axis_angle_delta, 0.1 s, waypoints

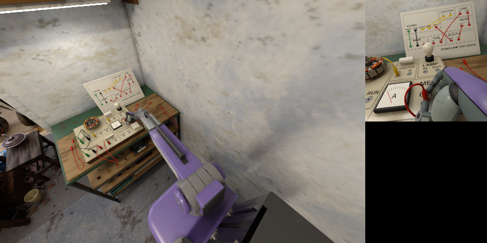R 799 33 915, 20 67 -71, 94 -34 -5, 3, tips 17 31 104, 18 64 105, 6 35 84, -8 32 78, -18 32 70. Base. Head -42 50. Camera 14 119 1673, 48 -43 -76, -67 -74 0

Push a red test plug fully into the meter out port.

position: 0.0 0.1 0.0; gripper: 0.3; thumb: 0.1 -0.1 0.2; index: 0.0 0.1 0.0; middle: 0.0 0.1 0.3; ring: 0.0 0.0 -0.1; little: 0.0 0.0 0.1
base: 0.0 0.0 0.0
